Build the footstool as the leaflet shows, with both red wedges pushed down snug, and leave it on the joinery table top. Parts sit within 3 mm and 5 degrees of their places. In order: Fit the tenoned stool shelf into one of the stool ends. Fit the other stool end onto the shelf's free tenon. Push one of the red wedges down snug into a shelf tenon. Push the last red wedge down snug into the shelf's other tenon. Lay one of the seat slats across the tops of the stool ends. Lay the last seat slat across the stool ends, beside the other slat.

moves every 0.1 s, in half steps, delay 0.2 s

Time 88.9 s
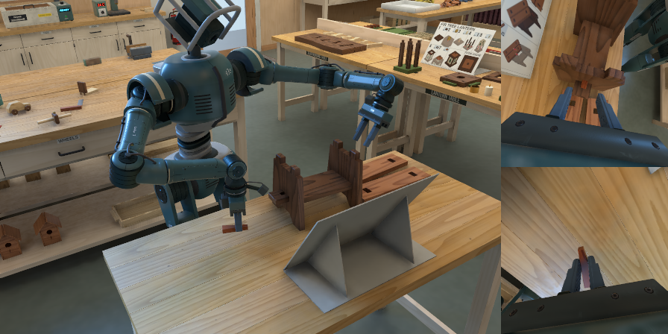C528 R483702531502600502507502400015e413633503 L585663597453585476450497587045e567628671

R526436497513560493500 L443450456505452515500
R524438497515560495500 L443452456503454516500
R524440497518560497500 L441456456503454518500
R524440497518560497500 L441456456504454520500e501488504
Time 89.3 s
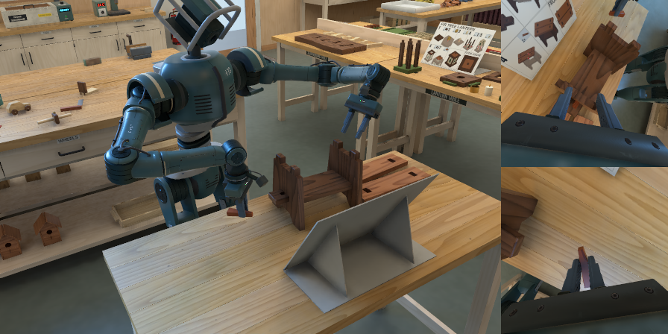C528 R488688530509599509466512407015e411630502 L573652588456583464425489566045e567626674

R526440497518560499500 L443456456502454522500e501486504
R524442497520558500500 L443458456502454522500
R524442497522558500500 L443460456501456524500
R524442497523558502500e504480497 L443462456501456524500
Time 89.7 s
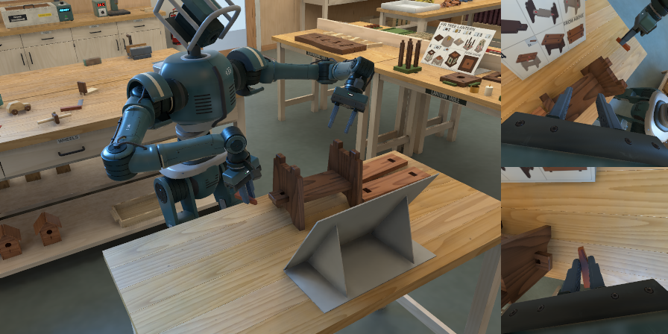C528 R493675530517597516430523432015e411627502 L561643579459578453411477538045e567624675

R524444497523558504500e506476497 L443462456501456526500
R524444499523558504500 L441462456501458528500
R524444497525558505500 L441464456499460529500
R524446497527556505500 L443464456499460529500e504484481
